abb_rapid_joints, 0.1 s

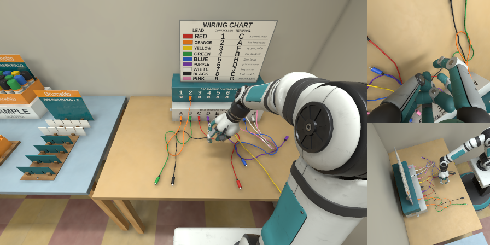R joints 4 8 119 22 53 -26, 510 42 965, 6 30 -95, 99 12 10, 28, tips 0 24 106, 27 -9 147, 17 23 147, 3 -12 124, 23 9 79. Torso joints 608. Base. Head 0 45. Camera 23 187 1557, 71 0 -71, 0 -100 0
MoveAbsJ [4.4,8.3,118.9,22.2,52.6,-25.9], vmax, fine, tool0;
g_MoveTo 27.9;
Set_thumb [0.0,24.5,106.2];
Set_index [27.3,-9.1,146.6];
Set_middle [17.3,23.2,147.2];
Set_ring [3.3,-11.9,123.9];
Set_little [23.0,9.1,79.1];
Set_torso [608.4];
Set_base [0.0,0.0,0.0];
Set_head [0.1,45.0];

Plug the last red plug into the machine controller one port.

MoveAbsJ [6.2,10.3,118.8,20.8,56.5,-43.5], vmax, fine, tool0;
g_MoveTo 35.3;
Set_thumb [0.0,28.4,99.7];
Set_index [27.2,-9.1,147.2];
Set_middle [17.1,23.0,147.1];
Set_ring [12.6,-16.4,111.7];
Set_little [20.0,7.0,92.5];
